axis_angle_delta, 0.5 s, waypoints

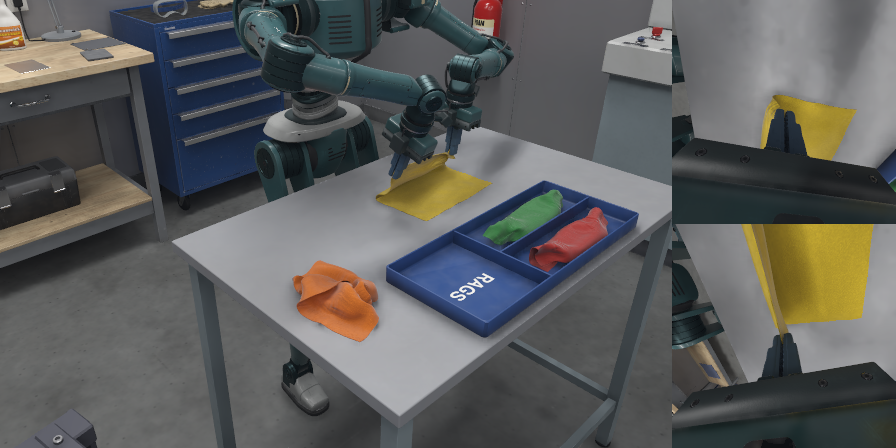R 360 -111 88, -36 -2 -93, 93 6 -36, 2. L 327 133 62, -8 -2 -100, 100 -1 -8, 3. Base. Camera 1201 -1049 665, -65 58 -49, 67 74 -2

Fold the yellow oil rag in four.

right position: 2.7 0.3 -2.3; rotation: -0.04 1.00 -0.03 5.1; gripper: 0.0
left position: 1.8 0.2 -1.7; rotation: 0.29 0.95 -0.06 1.0; gripper: 0.0
base: 0.0 0.0 0.0
